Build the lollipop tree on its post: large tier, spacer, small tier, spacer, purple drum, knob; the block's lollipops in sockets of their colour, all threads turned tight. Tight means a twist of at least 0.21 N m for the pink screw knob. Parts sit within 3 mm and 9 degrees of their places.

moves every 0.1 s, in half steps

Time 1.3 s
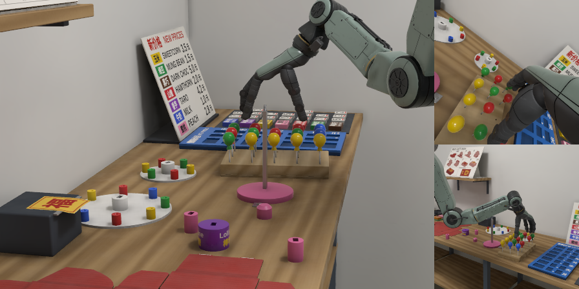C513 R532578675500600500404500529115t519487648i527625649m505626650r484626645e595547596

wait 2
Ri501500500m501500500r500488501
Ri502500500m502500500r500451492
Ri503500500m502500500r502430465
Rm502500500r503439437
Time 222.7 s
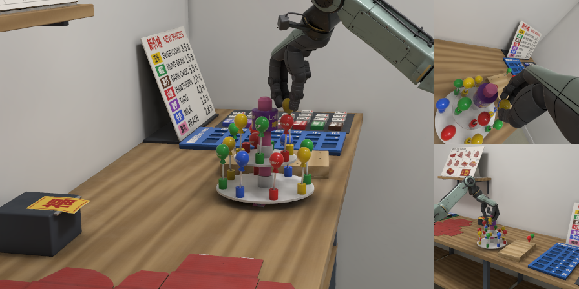C513 R535561621498600502460498592021t520536648i531575650m508576650r487551567e621547566

R506512504504500506500t500510498i499496499
R502516502504500504500m499494498
R500522500
R500524502t501509498
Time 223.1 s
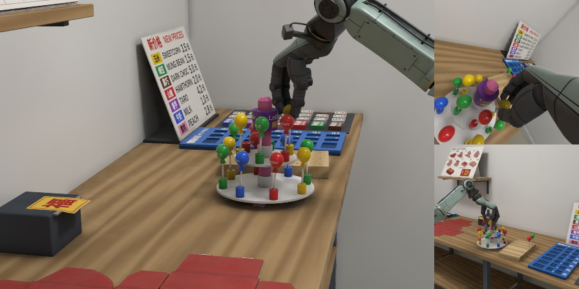C513 R536565622496600504460495592020t519537648i530576650m508576650r487551567e625548564

R500518506t501508498i500497499m500495498
R499512508t500506498i500498499m500496498
hold
R500502502t500505499
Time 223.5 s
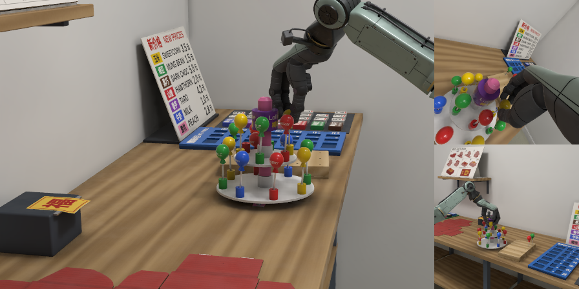C513 R536567623496600504461495592021t520536648i531576649m508576649r487551567e626549564

Rt500508498i499497499
Rt501510498i499496499m500495498
Rt500508498i500497499m500496498
R500502500t500502500i500499500m500499500
Rt500499500i500501500m500501500
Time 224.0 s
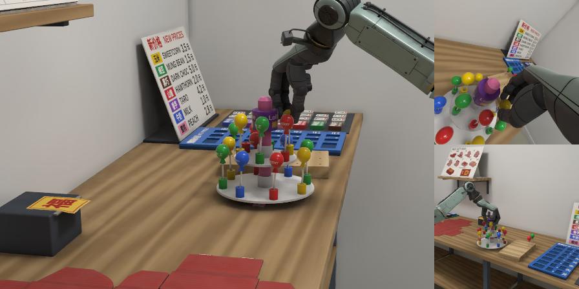C513 R536567623496600504461495592021t519536648i531576649m508577650r487551567e626549564

Rt500499500
Rt500499500i500501500m500501500
Rt500499500i500501500m500501500
R500496500t500496500i500504500m500503500
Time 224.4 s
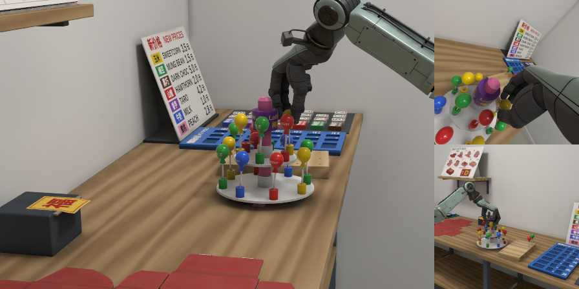C513 R536567623496600504461495592024t519535649i531577649m508578650r487551567e626549564

R500484500t500492500i500507500m500507500r500499503
R498470502t500490500i500511500m500510500r500499506
R497460510t500492500i500508501r500499507
R494456522i500505501m500505500r500499507
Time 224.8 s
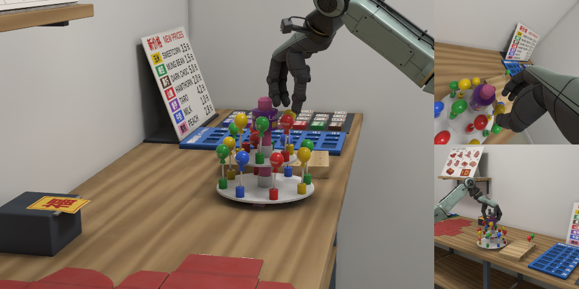C513 R535560624496600504461495592045t519524649i531588650m508588650r487550574e623548566

R488470545r500499506
R482486571498498498500r500498505
R477500589r500499503
R475510596498496498500
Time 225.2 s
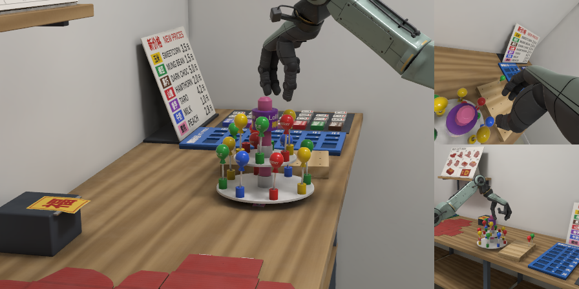C513 R531558640497600502459497591047t519523649i531589650m508589650r487548579e615544574

R476518598
R476520598500496500500
R477524596500494498500
R475528594500494498500
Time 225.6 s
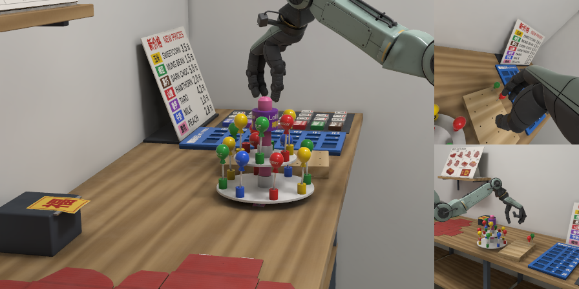C513 R526563662500600501455499589047t519523649i531589650m508589650r487548580e608537586

R475534594500496500500
R477540590500498500500
R482548575
R486550555502498502500
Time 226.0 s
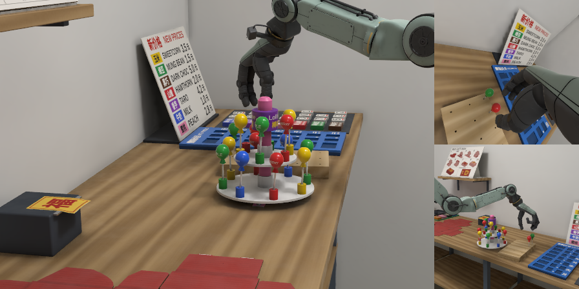C513 R522573681501600499454501589047t519523649i531589650m508589650r487548580e602528598

R492542529
R497530508
R500516500
hold
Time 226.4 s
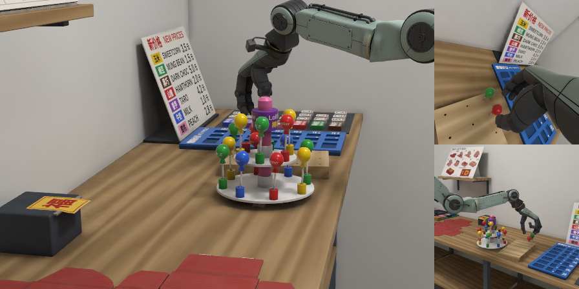C513 R521578683500600500453500588047t519523649i531589650m508589650r487548580e602526600

hold
R500512500t500502500i500497500m500499500
R498522498t500505500i500494500m500495500
R498530498t500508500i500491500m500492500
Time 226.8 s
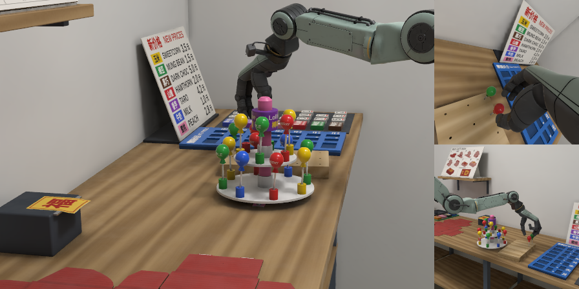C513 R521581683500600500453500588040t519526649i531585650m508586650r487548580e602526600

R500534498t500510500i500489500m500490500
R500530500t500510500i500494500m500490500
R500520500t500503500i500495499m500495500
R500508500t500503500i500498500m500497500
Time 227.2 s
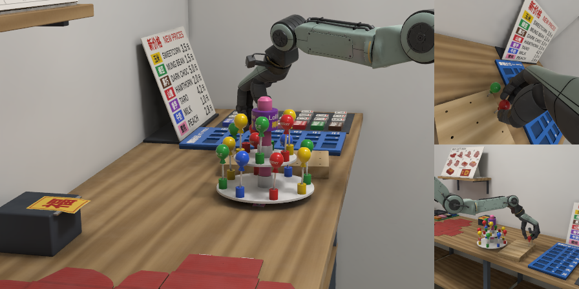C513 R521587683500600500453500588023t519534649i531576650m508577650r487548580e602526600

Rt500503499i500496499m500499499
Rt501512497i499494499m500495498r500500497
Rt502514496i499493498m500494498r500500496
Rt501511497i499494498m500495498
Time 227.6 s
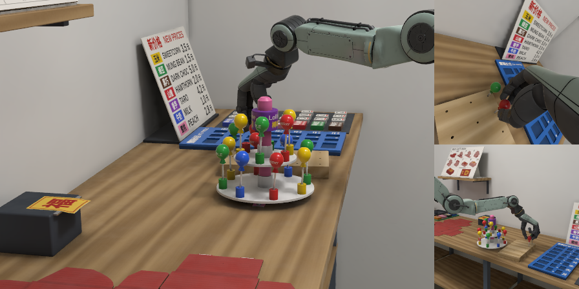C513 R521587683500600500453500588020t520537648i531575650m508576649r487549576e602526600

Ri499493498m500495498r500500497
R500496500t501509498r500500497
R500488500i499494499m500496499r500500497
R500476500t501509498i499495499r500501497
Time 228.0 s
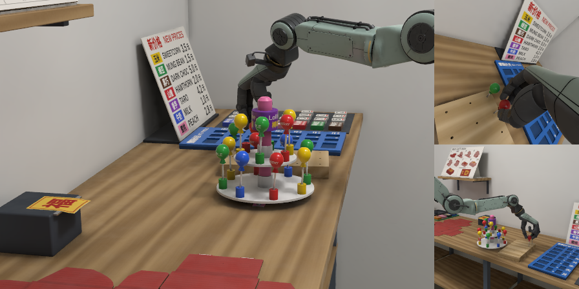C513 R520585683500600500453500588020t519536648i531574650m508576649r487549573e602526600

R500468500t501508498r500501497
R500466500t501507499i499496499m500497499r500501497
R500470500t501506499r500501497
R500482500t500505499m500498499
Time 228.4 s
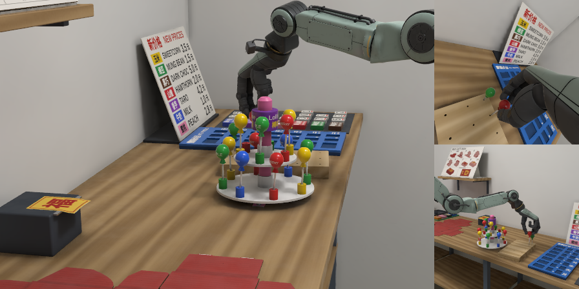C513 R521578683500600500453500588021t520536649i531575650m508576650r487550569e602526600

Ri500497499r500501499
R500498500t500504499
Rm500499500r500500501
R500496498i499498499r500500502
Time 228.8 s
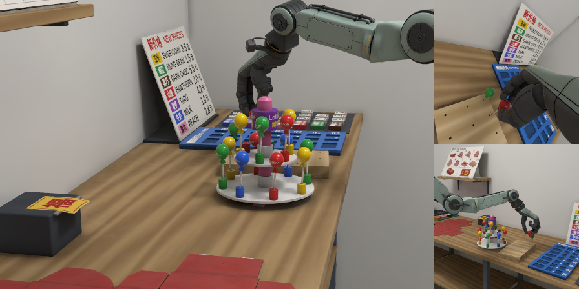C513 R521578683500600500453500588021t519535649i531574650m508576650r487551569e602526600

R500484494500498498500
R499468488500492498500r500500502
R496458472500482500500
R495458458500472500500t501506498i500496499m500497499r500499500
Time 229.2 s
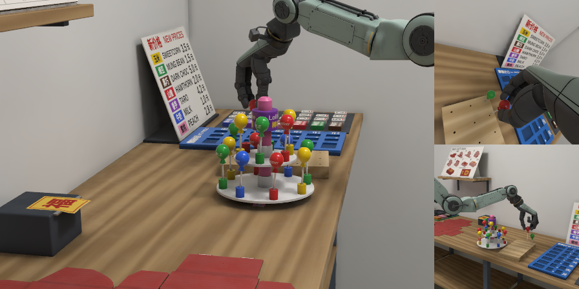C513 R520571679500600501445500583021t519535649i531575650m508576650r487551571e603528599

R496464454500466500500r500500499
R495470456500464500500t501508498i499495499r500501498
R495478458498462500500t501510498i499494499m500496498r500501498
R495480460498462500500t501511497m500495498r500501498
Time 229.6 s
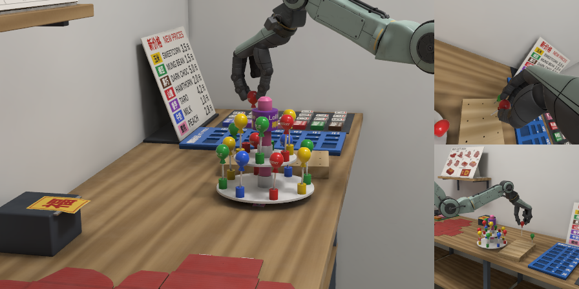C513 R519564669500600501424499565020t520536648i531575650m508576649r487551569e606531596

R497484462498464500500i499493498
R497486462498464500500i499494498r500500499
R497486462498464500500t501509498
R495486461498464500500r500500499
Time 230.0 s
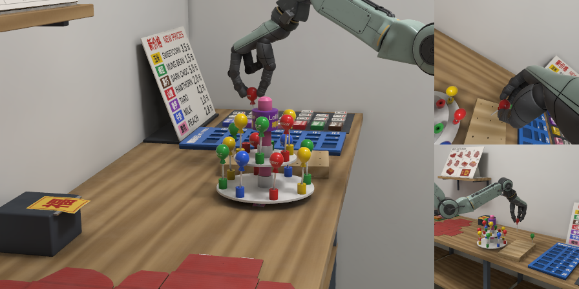C513 R518561660500600501409499541020t520536648i531574650m508575649r487551568e607532596

R495486461498464500500m500496499
R497486464498464500500i499495499
R497486464498466500500
R497488462500466500500
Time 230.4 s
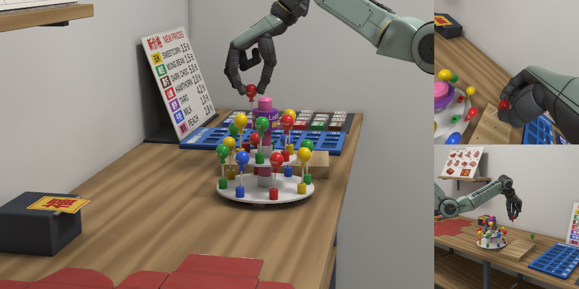C513 R517558651500600501401500515020t520536648i531574650m508576650r487551567e606531596

R495488460500464500500t501506499i499496499m500497499
R495488458498464500500t501507499
R495490456498464500500
R496490454498464500500t501506499
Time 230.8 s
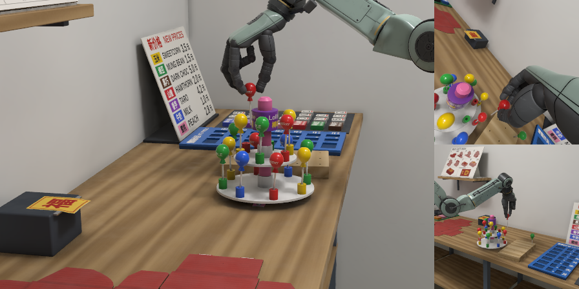C513 R516555642499600501401500486021t520536649i531574650m508576650r487551567e605530597

R494492449498464498500t501505499m500498499r500500501
R492496445500466498500t500504499i499497499r500499502
R494510449500472500500t500503499m500499500r500499503
R495522458498480500500i500498499r500499503
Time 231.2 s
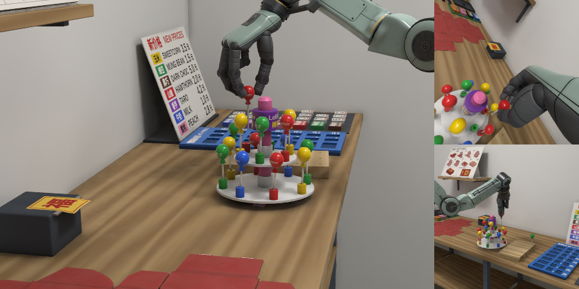C513 R514556630500600501407500463021t520535649i531574650m508576650r487551570e603530595

R498528474498490500500r500499503
R501526492
R500516498t500505499
R500504500i499497499m500498499
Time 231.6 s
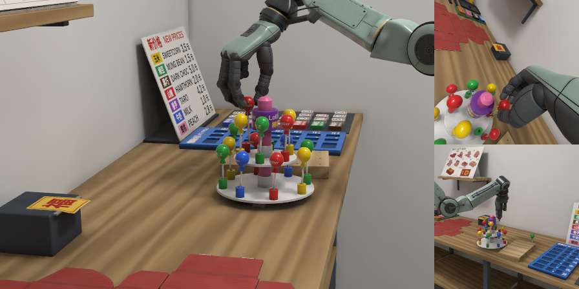C513 R514561628500600500408500461021t519535649i531575650m508576650r487550572e603531593

Rt501506499r500500499
hold
R500500500r500501499
R498506502498500502500
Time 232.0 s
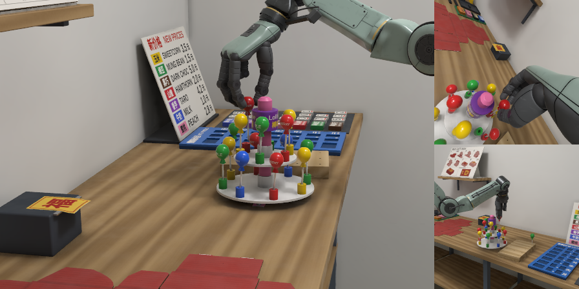C513 R514561628499600500408500461021t520535649i531575650m508576650r487550571e603531593

R494512502496500504500
R496520500r500500499
R498526500
R496522498
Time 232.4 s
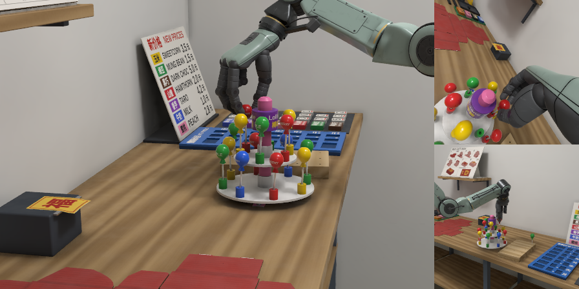C513 R513565628498600498408498461021t520535649i531575650m508576650r487550570e604532593

R494516496
R496508496
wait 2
Rt500504499i500498499r500500501
Rt500501500i500499500m500499500r500500501
Rt500499500i500501500m500501500r500500499
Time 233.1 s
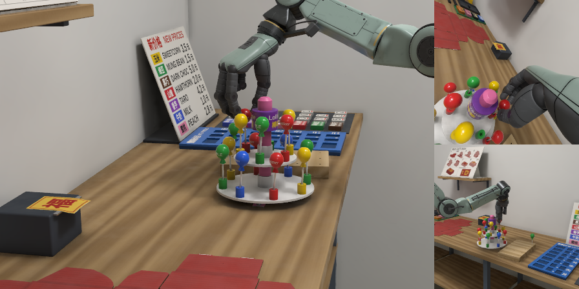C513 R513567627498600499408498461022t520535649i531575650m508576650r487550571e604532592

Rr500500499
Rt500499500i500501500m500501500
R500496500t500499500i500501500m500501500
R500484500t500497500i500503500m500503500
R500470502t500494500i500508500m500507500r500499503
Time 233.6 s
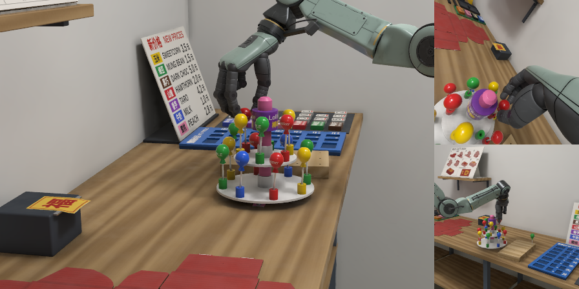C513 R513565627498600498408498461026t520533649i531577650m508578650r487550570e604532593

R499468514500502500500t500491500i500510500m500510500r500499506
R498474530500506500500t500492500i500510500m500509500r500499507
R494488552500518500500m500506500r500499506
R493500568500528500500r500499504
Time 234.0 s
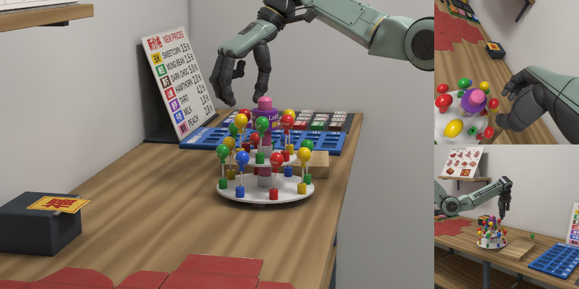C513 R512560634498600499406498467045t519524649i531588650m508588650r487549577e602529596

R495506570500534500500
R495506566500538500500
R493508560500538500500r500500501
R494508556502538498500
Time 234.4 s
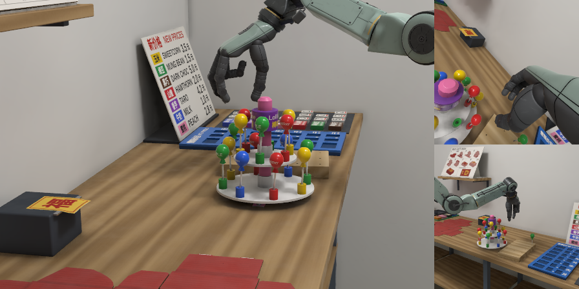C513 R511561649498600498400498494047t519523649i531589650m508589650r487548579e602527600

R496510554502538498500
R496510554502538500500
R496510554502538500500
R494510552502538500500
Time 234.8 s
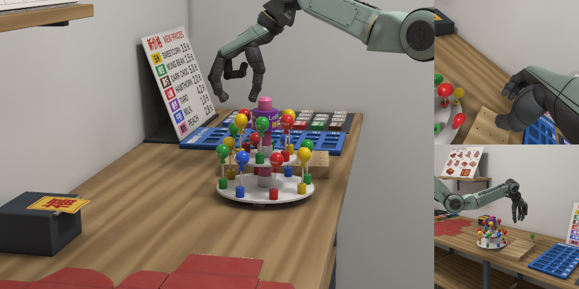C513 R510564661499600499403499523047t519523649i531589650m508589650r487548580e602525602

R494512552502538500500
R494516554502538500500
R494520558502538498500
R493524560502538498500
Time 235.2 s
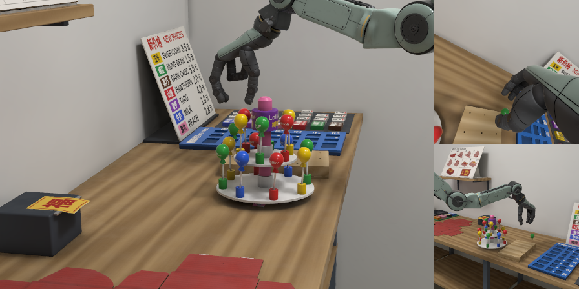C513 R509567673500600499413500550047t519523649i531589650m508589650r487548580e599522604

R493536560502534500500
R494544552502528500500
R498542532502516500500
R499532512
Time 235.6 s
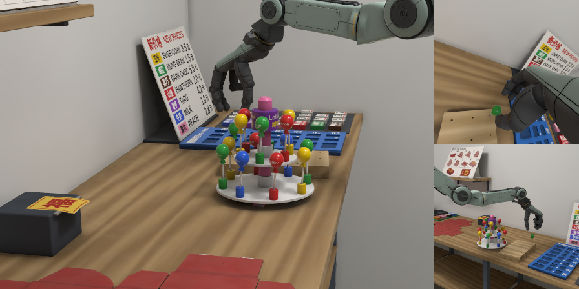C513 R508576684500600499425501566047t519523649i531589650m508589650r487548580e595515608

R500518502
hold
hold
hold
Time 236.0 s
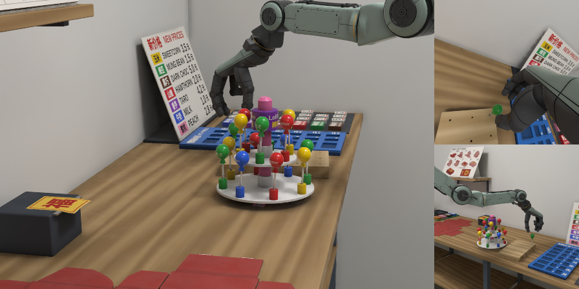C513 R508578685500600500425500567047t519523649i531589650m508589650r487548580e595515609

R500512500t500502500i500498500m500498500
R500524500502502500500t500506500i500494500m500494500
R500532500t500509500i500491500m500491500
R500536500500500500500t500511500i500489500m500489500
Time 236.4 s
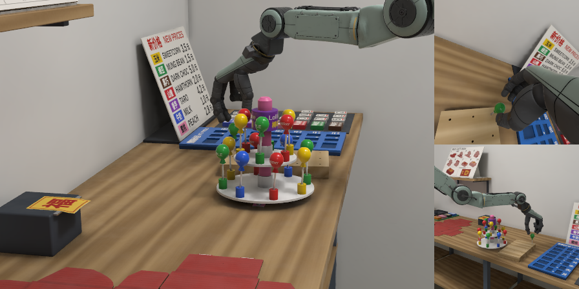C513 R508583685500600500426500567037t520528649i531584650m508584650r487548580e595515608

R500528500t500502499i499498499m500498499
R500518500t501513497i499493498m500493498r500500498
R500510500t500501500i500497500m500497500r499500500
Rt500501501i500498501r500500501
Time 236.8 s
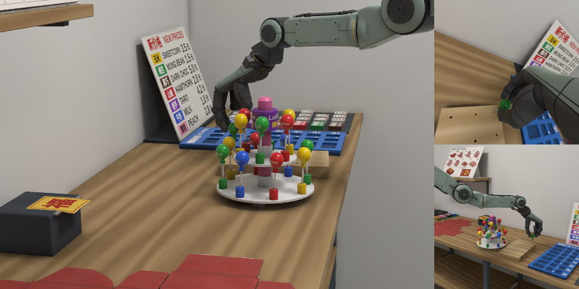C513 R508587685500600500426500567022t520536648i531577649m508578649r487548579e594513609

Rt500503499i500501500m500498499r500500501
Rt502518495i499495498m499494497r500501497
Rt502522493i499492497m499492496r500500496
Rt501514496i499495498m500493497
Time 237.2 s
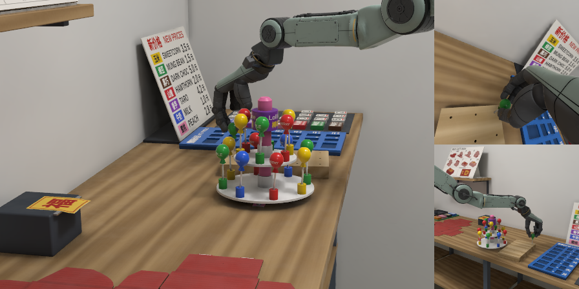C513 R508587685500600500426500567020t520538648i531577649m508577649r486549577e594513609

R500496500t501515496i499492498m500491497r500500497
R498488500r500500497
R498476500r500500497
R500466500i499493498m500491497r500501497
